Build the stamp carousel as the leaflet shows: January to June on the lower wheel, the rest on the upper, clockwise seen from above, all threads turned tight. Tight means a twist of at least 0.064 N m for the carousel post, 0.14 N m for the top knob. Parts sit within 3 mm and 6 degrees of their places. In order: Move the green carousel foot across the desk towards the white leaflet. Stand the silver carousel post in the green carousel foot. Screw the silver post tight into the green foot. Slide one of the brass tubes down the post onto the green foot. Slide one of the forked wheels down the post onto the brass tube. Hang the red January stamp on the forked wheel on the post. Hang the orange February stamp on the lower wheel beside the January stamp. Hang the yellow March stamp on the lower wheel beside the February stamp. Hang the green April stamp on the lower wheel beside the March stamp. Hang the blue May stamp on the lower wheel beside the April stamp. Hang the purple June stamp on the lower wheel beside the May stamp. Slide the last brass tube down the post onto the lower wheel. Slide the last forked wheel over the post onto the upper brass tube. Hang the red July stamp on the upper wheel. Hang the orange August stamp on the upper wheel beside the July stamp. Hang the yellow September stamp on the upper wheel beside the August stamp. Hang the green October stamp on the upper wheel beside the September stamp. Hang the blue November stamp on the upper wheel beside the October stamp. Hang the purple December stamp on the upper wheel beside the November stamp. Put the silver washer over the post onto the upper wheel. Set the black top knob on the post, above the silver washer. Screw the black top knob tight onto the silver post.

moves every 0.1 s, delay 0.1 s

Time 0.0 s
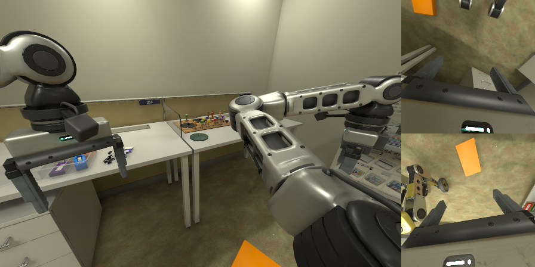C522 R600563326500600500573500569110e530524337 L446552299500600500427500431110e411508237 E456522

hold
E490504
E465513
E432526
E404537
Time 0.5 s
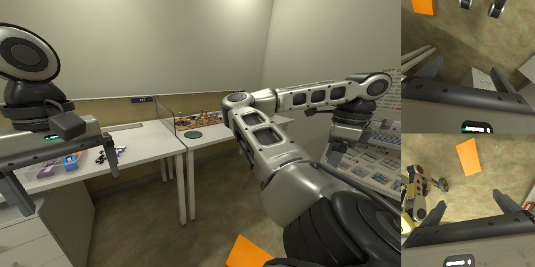C523 R592562334500600500567500574110e522523339 L440551295500600500433500426110e410507230 E452523

E390542
E397539
E422530
hold
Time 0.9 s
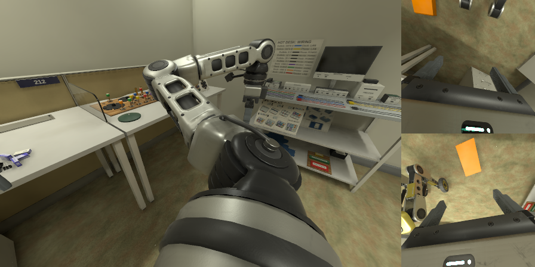C533 R537558363500600500529500596110e471519338 L416547264500600500471500404110e417503192 E426533

hold
hold
hold
hold
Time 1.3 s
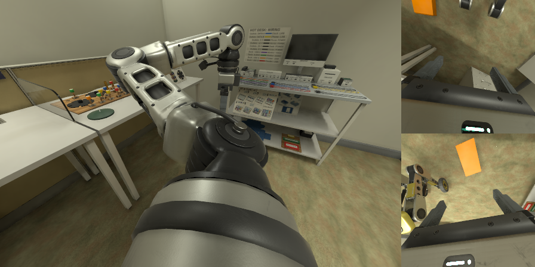C535 R522557367500600500519500598110e459518335 L413546255500600500481500402110e421502184 E420536

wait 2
R500499500 L500499500
R500494500e500494500 L500494500e500494500
R500486500e500486500 L500486500e500486500
R500479500e500480500 L500479500e500480500
R500475500e501477500 L500474500e501477501
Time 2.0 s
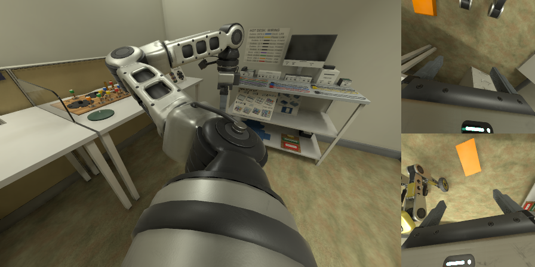C535 R522557367500600500519500598110e459518335 L413546255500600500481500402110e421502184 E420536

R500475500e501477500 L500475500e501477501
R500478500e500479500 L501479500e500479500
R500479500e500479500 L500480500e500480500
R500480500e500480500 L500480500e500480500
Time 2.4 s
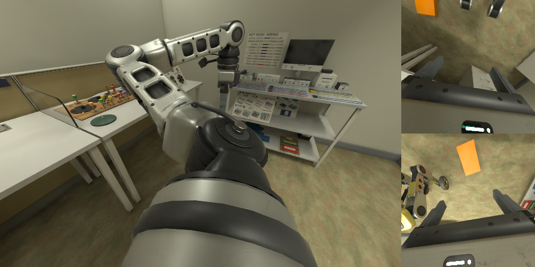C535 R522555367500600500519500598110e459517335 L413544255500600500481500402110e421502184 E420536

R500480500e500480500 L500480500e500480500
R500481500e500481500 L500481500e500480500
R500482500e500481500 L500481500e500481500
R500483500e500481500 L500482500e499481500
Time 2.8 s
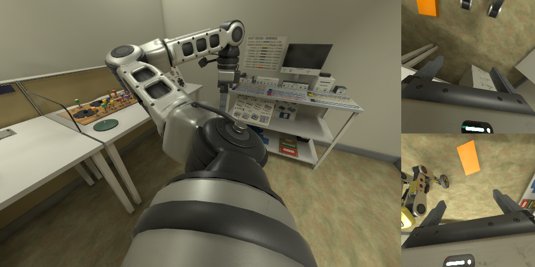C535 R522555367500600500519500598110e459516335 L412544255500600500481500402110e421501184 E420536

R500486500e499482500 L500486500e498482499
R500493500 L500493500
hold
hold
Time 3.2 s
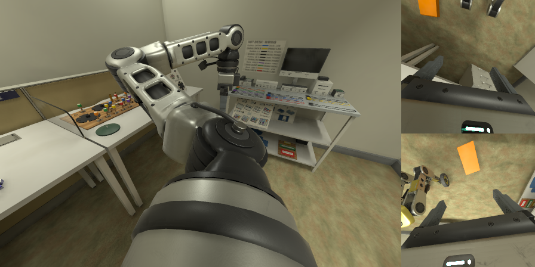C535 R522557367500600500519500598110e459518335 L413546255500600500481500402110e420502184 E420536

hold
hold
hold
B500500497
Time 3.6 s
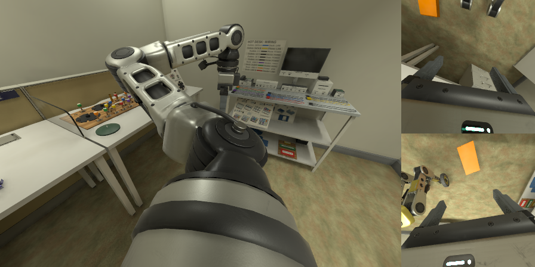C535 R522557367500600500519500598110e459518335 L413546255500600500481500402110e421502184 E420536

L500500500 B500500490
B500500482
B500500474
R501500500 B500500466
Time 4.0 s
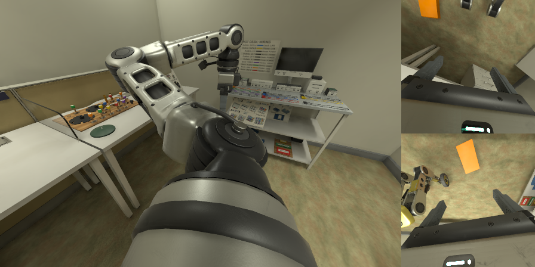C535 R522557367500600500519500598110e458518335 L413546255500600500481500402110e421502183 E420536

L500500501 B500500458
R501500500 B500500451
B500500445
B500500439
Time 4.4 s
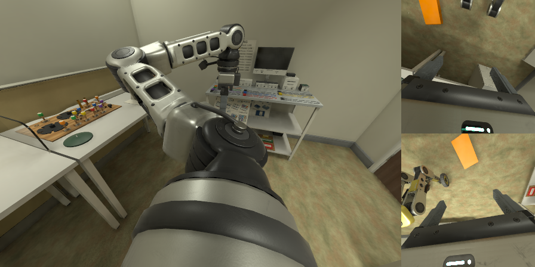C535 R522557367500600500519500598110e457518334 L413546255500600500481500402110e422502182 E420536

R501500500 B500500433
B500500428
B500500425
B500500422
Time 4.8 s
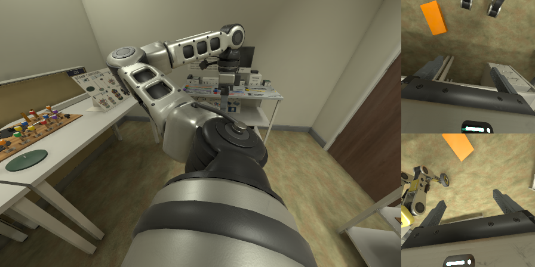C535 R522557367500600500519500598110e456518334 L413546255500600500481500402110e422502182 E420536

B500500419
L501500501 B500500418
B500500417
B500500417
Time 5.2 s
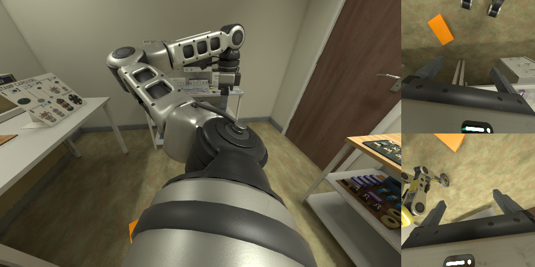C535 R522557367500600500519500598110e456518334 L413546255500600500481500402110e422502182 E420536

B500500418
B500500420
B500500423
B500500426
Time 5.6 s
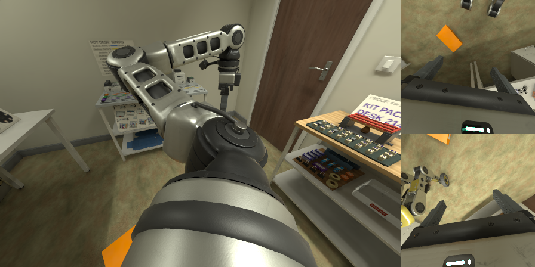C535 R522557367500600500519500598110e456518334 L413546255500600500481500402110e422502182 E420536

B500500430
B500500435
L500500499 B500500440
B500500446
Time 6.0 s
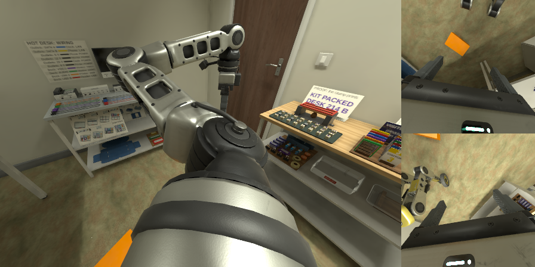C535 R522557367500600500519500598110e457518334 L413546255500600500481500402110e422502182 E420536

B500500453
B500500461
R499500500 L499500499 B500500469
B500500476
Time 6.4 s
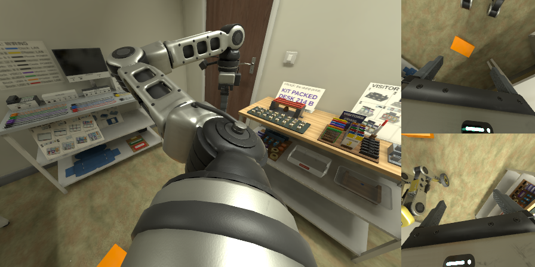C535 R522557367500600500519500598110e458518335 L413546255500600500481500402110e421502183 E420536

B500500484
R499500500 B500500492
hold
hold
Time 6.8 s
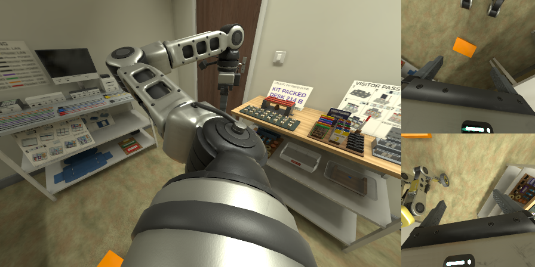C535 R522557367500600500519500598110e459518335 L413546255500600500481500402110e421502184 E420536

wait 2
E503500
E516501
E538503
E566505
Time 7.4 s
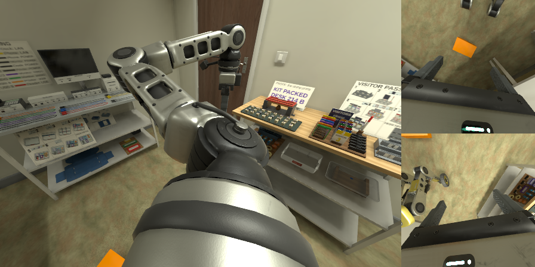C535 R524557367500600500521500598110e461518336 L413546256500600500480500402110e420502185 E421536

E595508
E621510
E642512
E658513
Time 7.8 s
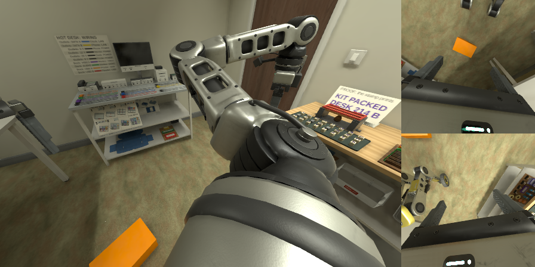C538 R581556343500600500560500580110e510517342 L434545290500600500441500420110e410502222 E446538

E668514
E671514
E667514
E657513
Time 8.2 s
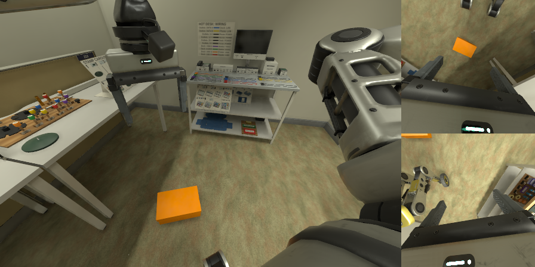C541 R634555273500600500595500530110e576516313 L483544316500600500405500470110e425500275 E482541

E641511
E620510
E594508
E564505
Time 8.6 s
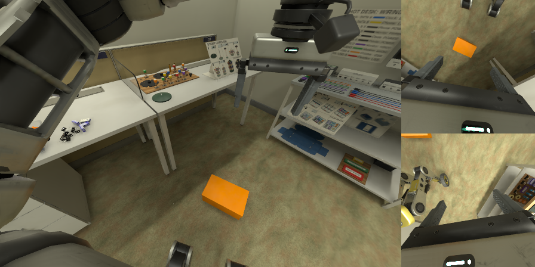C544 R635554184500600500594500467110e613515250 L540543308500600500406500533110e469499310 E519544

hold
hold
hold
hold
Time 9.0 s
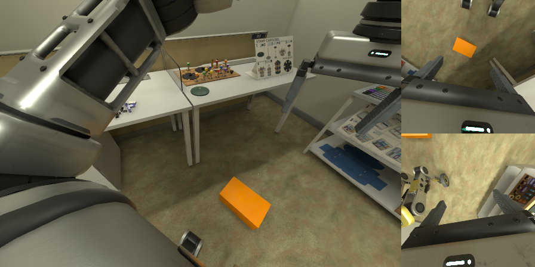C544 R623553155500600500585500447110e615514225 L557542297500600500415500552110e488499315 E531545

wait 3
B500500499
B500500495
B500500488
B500500480
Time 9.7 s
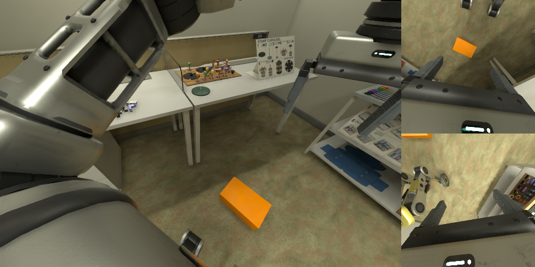C545 R622553155500600500585500447110e615514225 L557542297500600500415500553110e488499315 E531545

B500500473
R500500499 B500500466
B500500459
L501500499 B500500453
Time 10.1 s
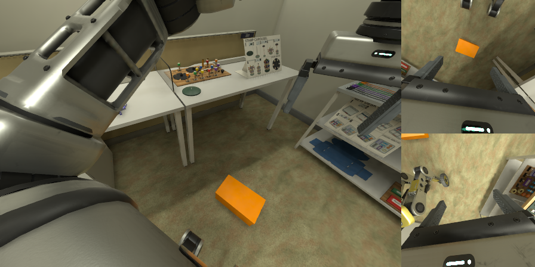C545 R622553155500600500585500447110e615514225 L557542297500600500415500553110e488499315 E531545

B500500447
B500500442
R499500499 B500500437
B500500432
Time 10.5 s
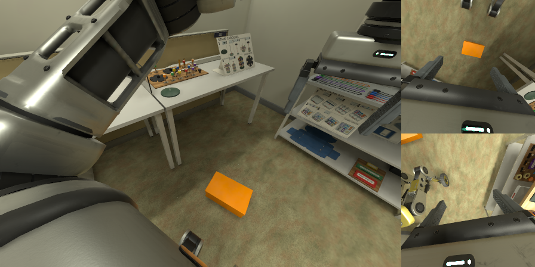C545 R622553155500600500585500447110e615514225 L557542297500600500415500553110e488499315 E531545

B500500428
B500500424
B500500421
B500500419
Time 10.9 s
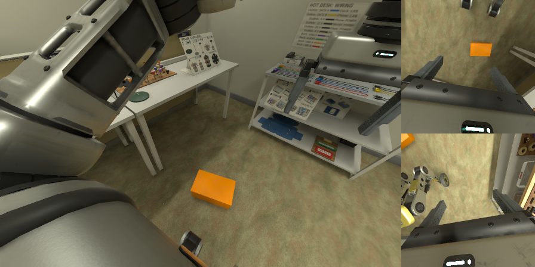C545 R622553154500600500585500447110e615514224 L557542297500600500415500553110e488499315 E531545

B500500417
B500500416
B500500416
B500500416
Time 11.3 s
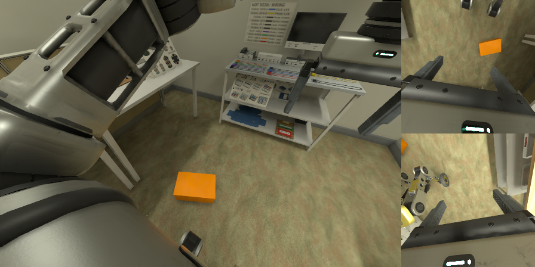C545 R622553154500600500585500447110e615514224 L557542297500600500415500553110e488499315 E531545

B500500417
B500500418
B500500420
B500500423
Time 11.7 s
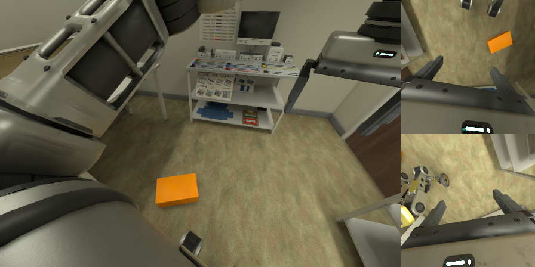C545 R622553154500600500585500447110e615514224 L557542297500600500415500553110e488499315 E531545

B500500427
B500500431
B500500435
B500500440
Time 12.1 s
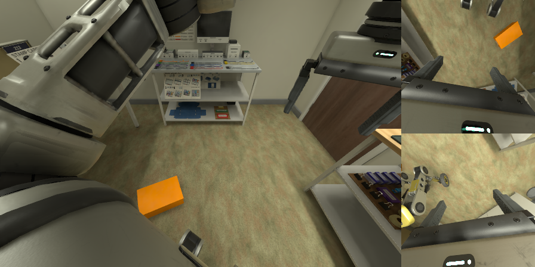C545 R622553154500600500585500447110e615514224 L557542297500600500415500553110e488499315 E531545

B500500445
B500500451
B500500457
R500500501 B500500464
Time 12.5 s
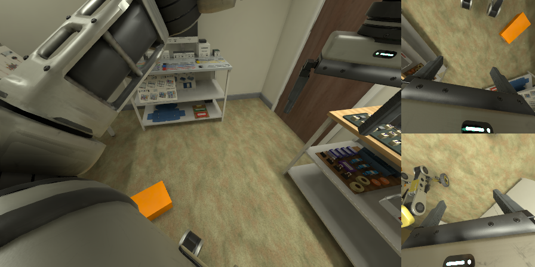C544 R622553154500600500585500447110e615514224 L557542297500600500415500553110e488499315 E531545

B500500471
B500500478
L499500501 B500500485
R501500501 B500500493
